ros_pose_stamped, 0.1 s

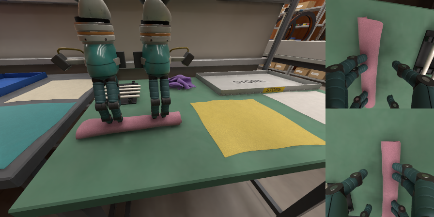R 468 -38 45, 4 1 -100, -100 -6 -4, 50, tips 0 -34 145, 12 33 147, -12 33 147. L 463 67 46, 4 1 -100, 100 6 4, 50, tips 0 34 145, 12 -33 147, -12 -33 147. Base. Head -9 31. Camera 197 -13 201, 84 -13 -52, -15 -99 0
right_pose: {position: {x: 0.4684, y: -0.0377, z: 0.0445}, orientation: {x: -0.728, y: 0.686, z: -0.012, w: 0.016}}
right_gripper: {position: 0.0499}
right_thumb: {thumb_x: 0.0000, thumb_y: -0.0339, thumb_z: 0.1454}
right_index: {index_x: 0.0115, index_y: 0.0331, index_z: 0.1465}
right_middle: {middle_x: -0.0115, middle_y: 0.0331, middle_z: 0.1467}
left_pose: {position: {x: 0.4629, y: 0.0673, z: 0.0458}, orientation: {x: 0.686, y: 0.727, z: 0.015, w: 0.012}}
left_gripper: {position: 0.0499}
left_thumb: {thumb_x: 0.0000, thumb_y: 0.0340, thumb_z: 0.1451}
left_index: {index_x: 0.0115, index_y: -0.0331, index_z: 0.1468}
left_middle: {middle_x: -0.0115, middle_y: -0.0329, middle_z: 0.1468}
base: {forward: 0.0000, left: 0.0000, turn_left: 0.000}
head: {pan: -0.149, tilt: 0.549}

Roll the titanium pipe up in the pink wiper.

right_pose: {position: {x: 0.4748, y: -0.0376, z: 0.0444}, orientation: {x: -0.727, y: 0.686, z: -0.019, w: 0.020}}
right_thumb: {thumb_x: 0.0000, thumb_y: -0.0342, thumb_z: 0.1454}
right_index: {index_x: 0.0115, index_y: 0.0333, index_z: 0.1465}
right_middle: {middle_x: -0.0115, middle_y: 0.0329, middle_z: 0.1468}
left_pose: {position: {x: 0.4685, y: 0.0674, z: 0.0457}, orientation: {x: 0.686, y: 0.727, z: 0.016, w: 0.014}}
left_gripper: {position: 0.0503}
left_thumb: {thumb_x: 0.0000, thumb_y: 0.0343, thumb_z: 0.1452}
left_index: {index_x: 0.0115, index_y: -0.0326, index_z: 0.1468}
base: {forward: -0.0001, left: -0.0001, turn_left: 0.000}
